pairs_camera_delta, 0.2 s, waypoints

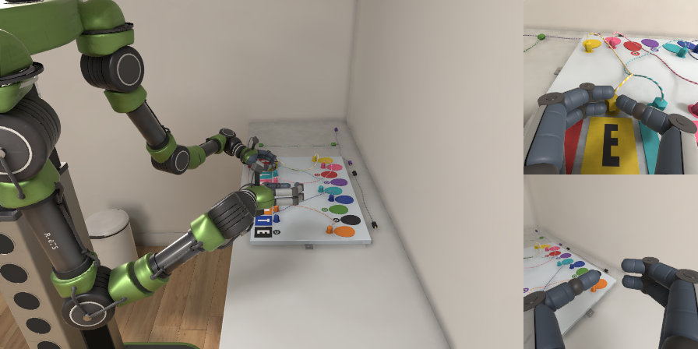R 85 33 963, 84 -19 51, 54 17 -82, 25, tips 0 -22 129, 12 21 130, -12 21 131. L 60 -44 1549, 95 28 14, -3 53 -85, 5, tips 0 14 129, 12 -4 130, -12 -12 130. Base. Camera 1629, -3 -87 -50

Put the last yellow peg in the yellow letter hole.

R: position x=+0 y=+0 z=+0 grip=+1 thumb thumb_x=+0 thumb_y=+0 thumb_z=+0 index index_x=+0 index_y=+0 index_z=+0 middle middle_x=+0 middle_y=+0 middle_z=+0 | L: position x=-2 y=+5 z=+2 rotation rx=-0.1 ry=-0.2 rz=+0.2 grip=-5 thumb thumb_x=+0 thumb_y=-3 thumb_z=-2 index index_x=+0 index_y=+2 index_z=-1 middle middle_x=+0 middle_y=+2 middle_z=-1 | base forward=+0 left=+0 turn_left=+0.0
